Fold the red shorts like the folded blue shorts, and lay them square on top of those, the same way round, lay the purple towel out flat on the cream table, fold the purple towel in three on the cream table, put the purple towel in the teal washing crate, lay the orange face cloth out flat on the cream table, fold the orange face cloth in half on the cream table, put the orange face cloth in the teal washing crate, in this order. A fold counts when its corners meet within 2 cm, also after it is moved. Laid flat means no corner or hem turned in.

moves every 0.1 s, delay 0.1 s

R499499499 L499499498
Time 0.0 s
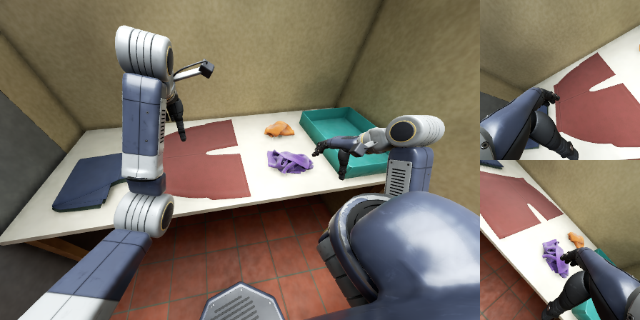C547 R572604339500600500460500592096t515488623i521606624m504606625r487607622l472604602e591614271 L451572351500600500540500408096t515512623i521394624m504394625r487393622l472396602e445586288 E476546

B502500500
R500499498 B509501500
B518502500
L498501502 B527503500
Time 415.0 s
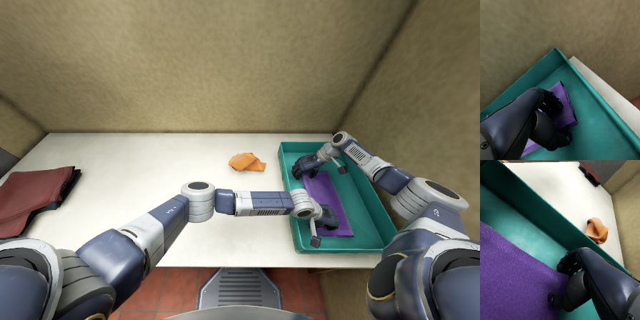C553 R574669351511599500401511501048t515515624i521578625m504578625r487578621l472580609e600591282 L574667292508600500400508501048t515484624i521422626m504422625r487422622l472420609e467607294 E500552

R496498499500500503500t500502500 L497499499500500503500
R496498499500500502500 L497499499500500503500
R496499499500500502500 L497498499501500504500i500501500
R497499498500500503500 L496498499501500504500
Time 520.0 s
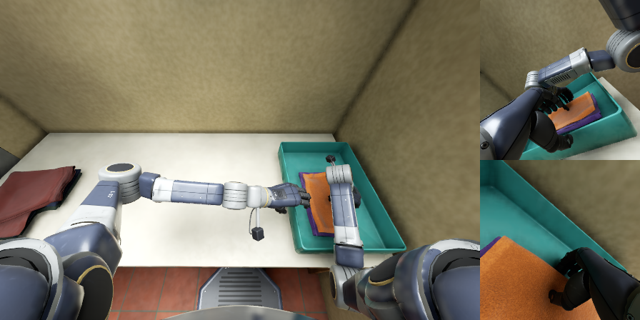C553 R602666320495600500600505499042t515518624i521575625m504575625r487576621l472577609e568633244 L542635299547588507413548488058t515490624i521417625m504417625r487416622l472415609e418596302 E500552

R496500499500500495500l500495500
R495499500500500495500t500504500i500496500m500495500r500495500l500495500
R496499499500500497500t500504500i500496500m500495500r500496500l500495500
R496500499500500498500i500496500r500496500l500495500
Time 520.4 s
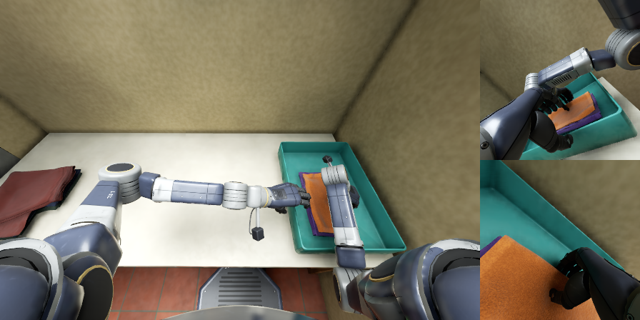C553 R601666320500600499600500499033t515522624i521571625m504569625r487570621l472571609e567633244 L542635299547588507413548488058t515490624i521417625m504417625r487416622l472415609e418596302 E500552

R496500499500500497500t500504500i500496500m500495500r500496500l500495500
R496499499500500495500t500504500i500496500m500495500r500496500l500495500
R495498499500500493500i500496500m500495500r500496500l500495500
R495498499501500492500t500504500i500496500m500495500r500496500l500495500
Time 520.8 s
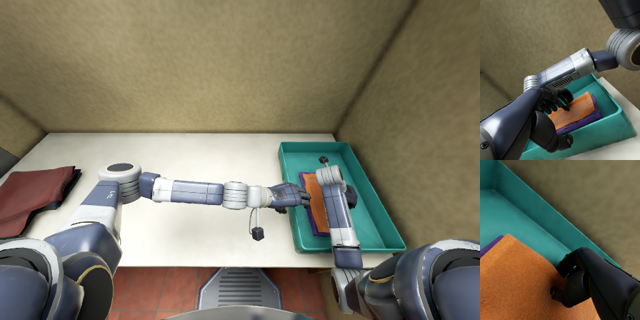C553 R599666320506600499600494499023t515526624i521566625m504563625r487565621l472565609e566633243 L542635299547588507413548488058t515490624i521417625m504417625r487416622l472415609e418596302 E500552

R495499499501500492500t500504500i500496500m500495500r500496500l500495500e500500499
R496499499500500495500t500504500i500496500m500495500r500496500l500495500e503499501
R497498499t500504500i500496500m500495500r500495500l500495500
R497498499t500504500i500496500m500495500r500495500l500495500
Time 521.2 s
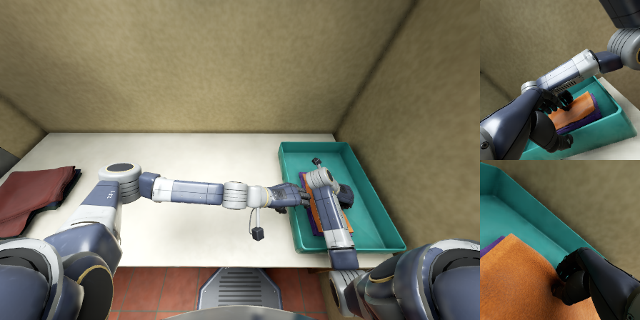C553 R598665320515599499599485499013t515531624i521561625m504557625r487559621l472558609e566634243 L542635299547588507413548488058t515490624i521417625m504417625r487416622l472415609e418596302 E500552

R497499499t500504500i500495500m500495500r500495500l500495500
R498499499t500505500i500495500m500494500r500495500l500495500
Rt500505500i500494500m500494499r500495500l500495500
Rt500506500i500494500m500493499r500495500l500496500
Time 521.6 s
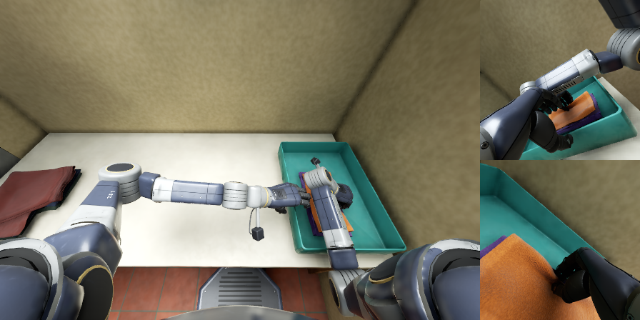C553 R597665320515599499599485499008t515533625i521557626m503553627r487554622l472553609e566634243 L542635299547588507413548488058t515490624i521417625m504417625r487416622l472415609e418596302 E500552

Rt500503499i500493499r500495500
Ri500491498r500495500
Rt500511497i499494498m501495497
Rt502527492i498487495m502492496
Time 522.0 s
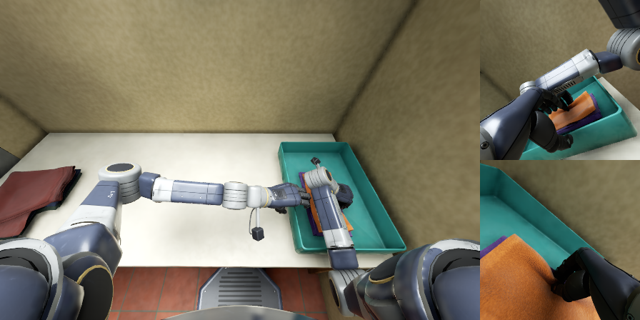C553 R597665320515599499599485499006t515531625i522553626m503550627r487548622l472549609e565634243 L542635299547588507413548488058t515490624i521417625m504417625r487416622l472415609e418596302 E500552

Rt504540483i497481491m502488493
Rt506544478i498477489m502486492
hold
R501498499500500502500
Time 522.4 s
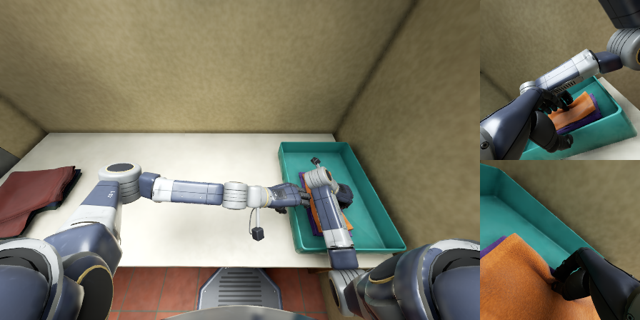C553 R597665320515599499599485499003t515535625i522554626m503551627r487548622l472549609e566634243 L542635299547588507413548488058t515490624i521417625m504417625r487416622l472415609e418596302 E500552

R503495499500500504500t506542477i498475488m504485492
R505491499500500505500
R506490499500500506500
R506491499500500506500
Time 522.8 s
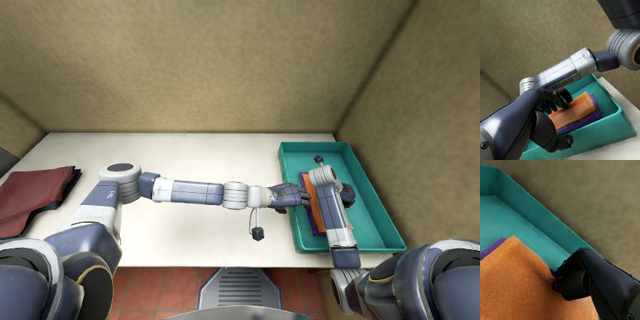C553 R598662320509600499600491499002t515535625i521554626m502550627r487547622l472549609e568633244 L542635299547588507413548488058t515490624i521417625m504417625r487416622l472415609e418596302 E500552

hold
hold
hold
hold
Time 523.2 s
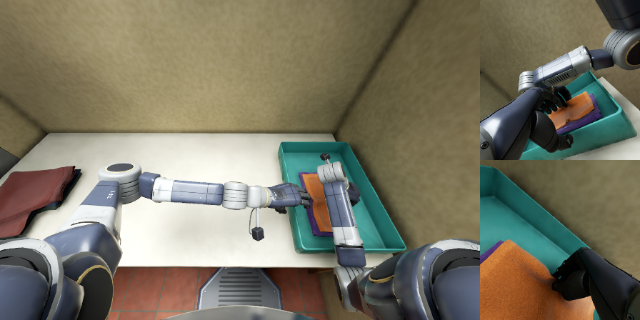C553 R599661320505600499600495499002t515535625i521554626m502550627r487547622l472549609e569633244 L542635299547588507413548488058t515490624i521417625m504417625r487416622l472415609e418596302 E500552

hold
R501499499
R502500499
R503500499
R503500499501501501500
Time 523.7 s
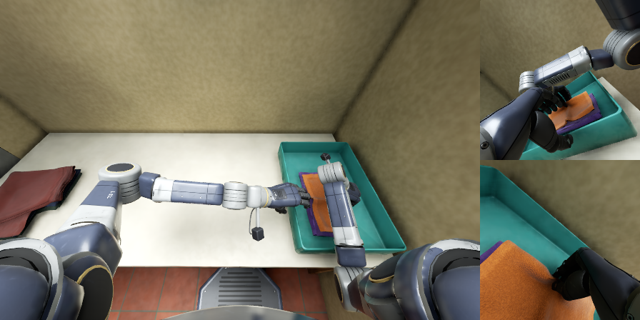C553 R600661320505600499600495499002t515535625i521554626m502550627r487547622l472549609e569633244 L542635299547588507413548488058t515490624i521417625m504417625r487416622l472415609e418596302 E500552

R505499499
R506500499500500501500
R507500499
R508500499500500501500
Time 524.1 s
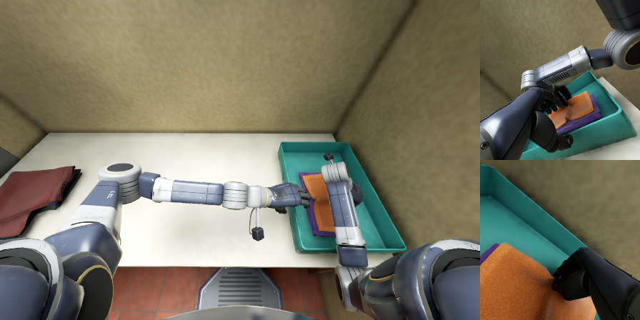C553 R603661320503600500600497498002t515535625i521553626m502550627r487547622l472549609e569632244 L542635299547588507413548488058t515490624i521417625m504417625r487416622l472415609e418596302 E500552

R508500499
R508501498500500501500
R508501498
R508500499500500501500
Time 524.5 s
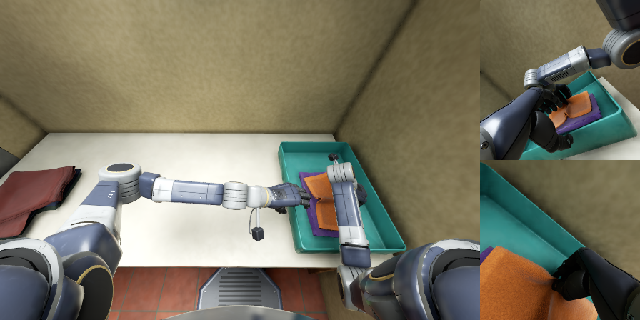C553 R607662319502600499600498499002t515535625i521553626m502550627r487547622l472549609e570632244 L542635299547588507413548488058t515490624i521417625m504417625r487416622l472415609e418596302 E500552

R507499499
R506500499500500501500
R505500499
R504500499
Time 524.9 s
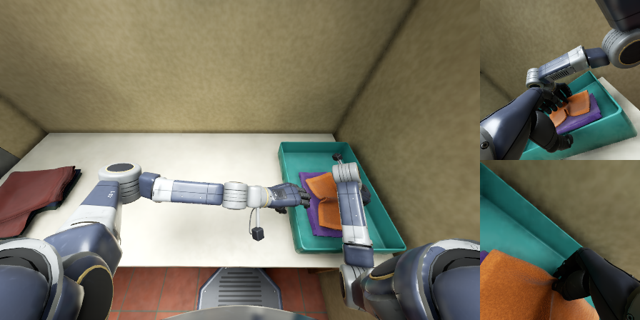C553 R610662319500600499600500499002t515535625i521553626m502550627r487547622l472549609e571632244 L542635299547588507413548488058t515490624i521417625m504417625r487416622l472415609e418596302 E500552

R503500499501500501500
R502499499
R500499499500500500500
hold
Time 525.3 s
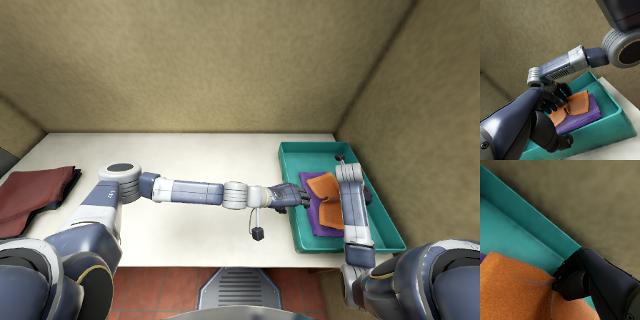C553 R611662320500600500600500499002t515535625i521553626m502550627r487547622l472549609e572632244 L542635299547588507413548488058t515490624i521417625m504417625r487416622l472415609e418596302 E500552

hold
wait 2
R498500499
R497501499
R497502499
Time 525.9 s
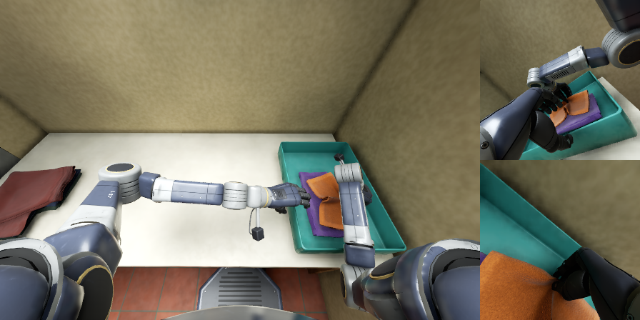C553 R610663320500600500600500499002t515535625i521553626m502550627r487547622l472549609e571632244 L542635299547588507413548488058t515490624i521417625m504417625r487416622l472415609e418596302 E500552

R496502499
R495501499
R494500499
R493500499
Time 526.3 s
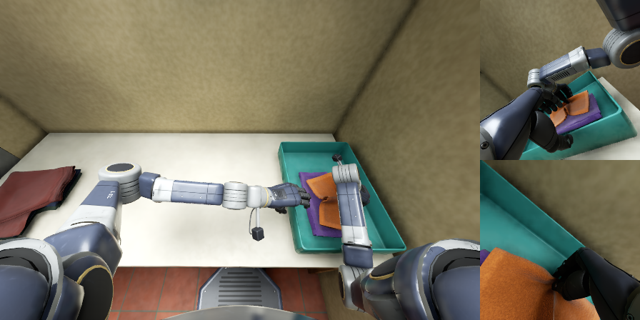C553 R609664320500600500600500499002t515535625i521553626m502550627r487547622l472549609e570632244 L542635299547588507413548488058t515490624i521417625m504417625r487416622l472415609e418596302 E500552

R493500499
R493500499
R493500499
R494500499
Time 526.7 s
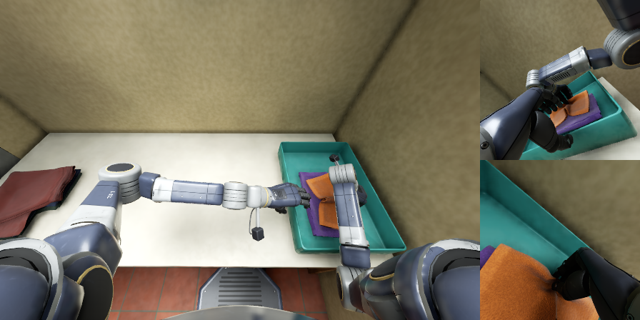C553 R606664320500600500600500499002t515535625i521553626m502550627r487547622l472549609e569632244 L542635299547588507413548488058t515490624i521417625m504417625r487416622l472415609e418596302 E500552

R495500499
R495500499
R496499499
R497499499
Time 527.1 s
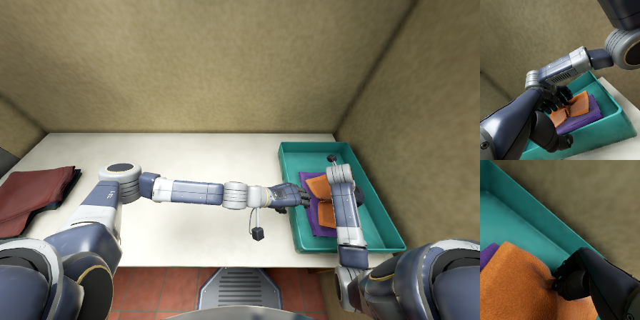C553 R604664320500600500600500499002t515535625i521553626m502550627r487547622l472549609e568633244 L542635299547588507413548488058t515490624i521417625m504417625r487416622l472415609e418596302 E500552

Re505499500
hold
hold
hold
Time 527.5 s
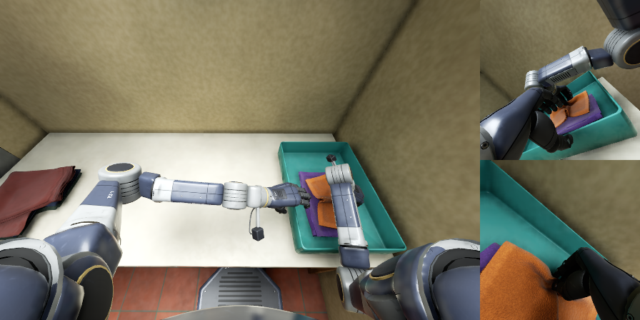C553 R604664320500600500600500499002t515535625i521553626m502550627r487547622l472549609e569632244 L542635299547588507413548488058t515490624i521417625m504417625r487416622l472415609e418596302 E500552

hold
R503500499
R508500499
R510500499
R508500499
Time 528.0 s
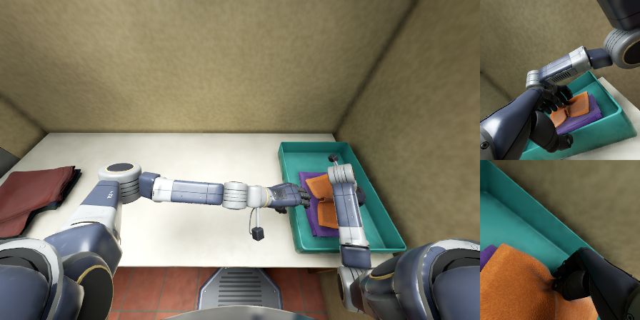C553 R607664319500600500600500499002t515535625i521553626m502550627r487547622l472549609e570632244 L542635299547588507413548488058t515490624i521417625m504417625r487416622l472415609e418596302 E500552

R505499499
hold
hold
hold
R500499499t505538481i498479490m503489493r500502500l500502500
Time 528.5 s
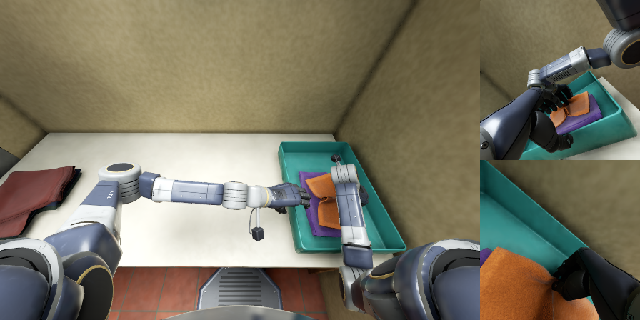C553 R608664319500600500600500499002t515535625i521553626m502550627r487547622l472549609e571632244 L542635299547588507413548488058t515490624i521417625m504417625r487416622l472415609e418596302 E500552

R502500499t502519492i499495497m501502498r499511501l498508501
R503500499t500496499i500513500m501516499r498523502l498520501
R503499499t499486499i499518499m499519498r499524501l500520500
R502499499t500483500i500518499m500518499r501515499l501513499
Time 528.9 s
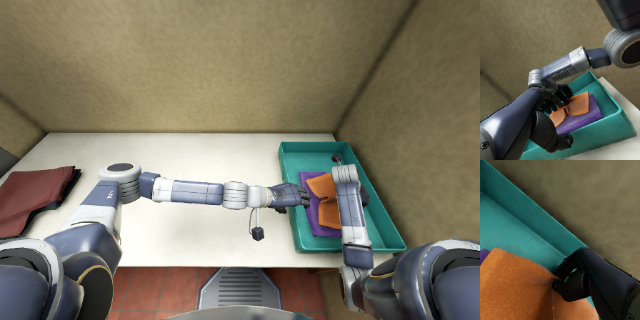C553 R610664319500600500600500499024t515528624i521567626m504567625r486570623l471569610e571632244 L542635299547588507413548488058t515490624i521417625m504417625r487416622l472415609e418596302 E500552

R502499499i500511499m500510499l501507499
R502499499t500496500i500503500m500503500l501505499
R502499499i500499500
R502499499i500498500l501502500
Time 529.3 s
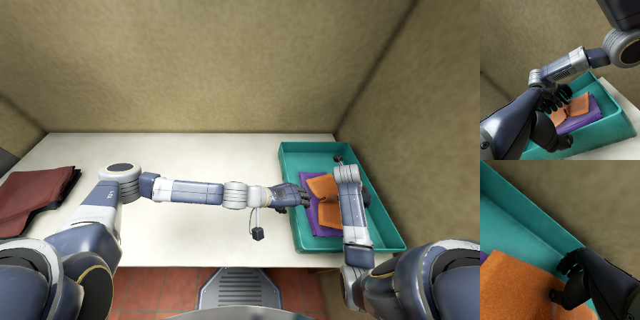C553 R611664319500600500600500499038t515521624i521573625m504573625r487573622l472574609e571632244 L542635299547588507413548488058t515490624i521417625m504417625r487416622l472415609e418596302 E500552

R502499499t500501500m500499500
R502499499
R502499499
hold
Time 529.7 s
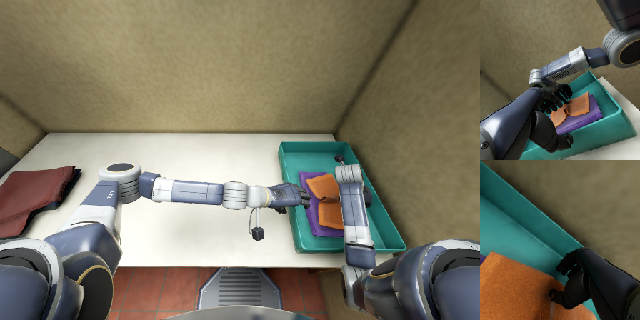C553 R612664319500600500600500499036t515521624i521572625m504572625r487573622l473575609e572632244 L542635299547588507413548488058t515490624i521417625m504417625r487416622l472415609e418596302 E500552

R500500499
hold
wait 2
R499497500t500497500i500503500m500503500r500503500l500503500
R499494500500499500500
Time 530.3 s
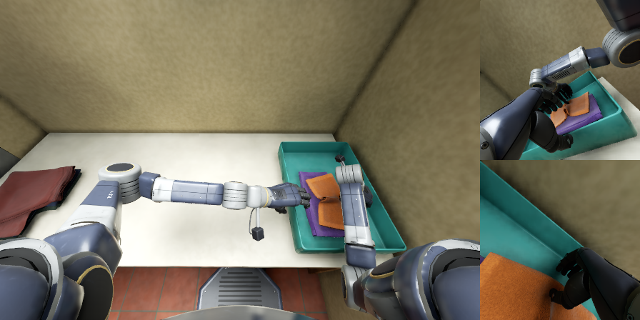C553 R612664319500600500600500499037t515521624i521573625m504572625r487573622l473575609e572631244 L542635299547588507413548488058t515490624i521417625m504417625r487416622l472415609e418596302 E500552

R499491501500498501500
R498489502500498501500
R498488504500497501500
R498490505500497501500
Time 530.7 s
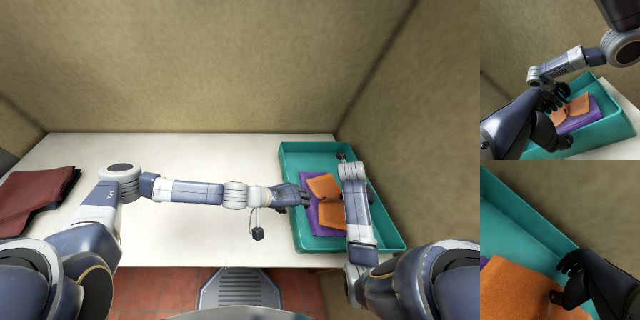C553 R612660321498600499600502502042t515519624i521575625m504575625r487576622l473578609e574631245 L542635299547588507413548488058t515490624i521417625m504417625r487416622l472415609e418596302 E500552

R497493506500496501500
R496495508500496501500
R496496511500496501500
R496497512500496501500
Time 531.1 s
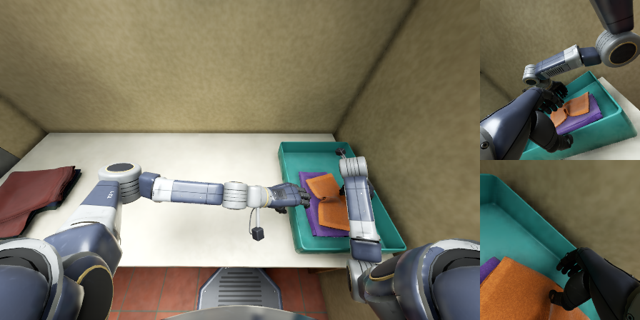C553 R611658325497600499600503508042t515519624i521575625m504575625r487576622l473578609e577629248 L542635299547588507413548488058t515490624i521417625m504417625r487416622l472415609e418596302 E500552

R495497514500495502500
R495498515500495502500
R494498517500496501500e510492513
R494498518500496501500e510491514
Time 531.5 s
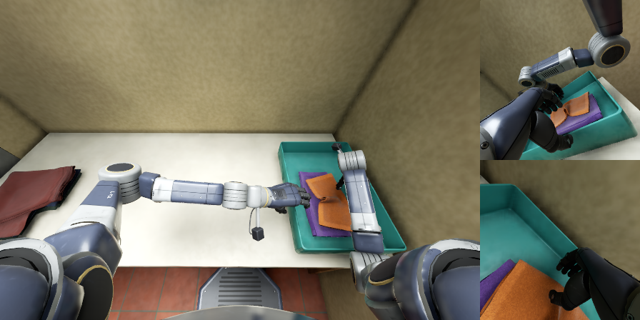C553 R608657332494600498599506515042t515519624i521575625m504575625r487576622l473578609e580627253 L542635299547588507413548488058t515490624i521417625m504417625r487416622l472415609e418596302 E500552

R494498517500496501500e508492514
R494498516500497501500
R495498514501497501500
R496499511501497501500
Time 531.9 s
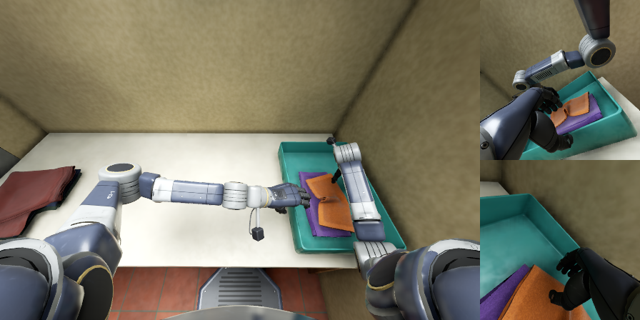C553 R606657340493600498598507520042t515519624i521575625m504575625r487576622l473578609e583624258 L542635299547588507413548488058t515490624i521417625m504417625r487416622l472415609e418596302 E500552

R496499508
R497499506500499500500
hold
hold
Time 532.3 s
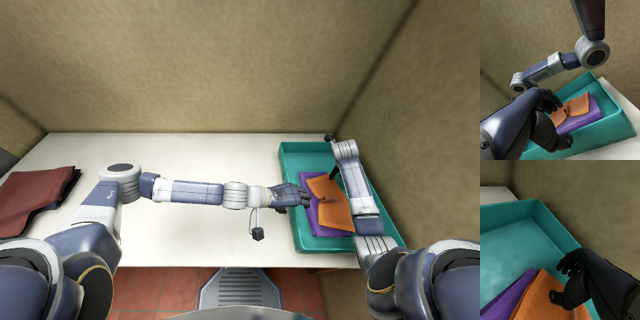C553 R605657343492600498597508523042t515519624i521575625m504575625r487576622l473578609e584622261 L542635299547588507413548488058t515490624i521417625m504417625r487416622l472415609e418596302 E500552

hold
R500501499500500501500
R500502500
R499504501500501502500
R499506501500502502500
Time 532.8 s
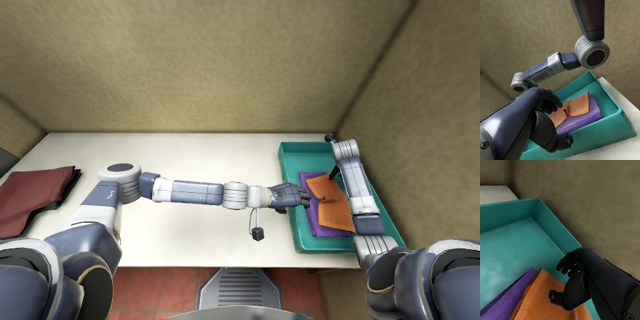C553 R606658343491600498597509522042t515519624i521575625m504575625r487576622l473578609e583622261 L542635299547588507413548488058t515490624i521417625m504417625r487416622l472415609e418596302 E500552

R499507501499502503500
R499508502499501503500
R499509502499501503500
R499510502500502504500
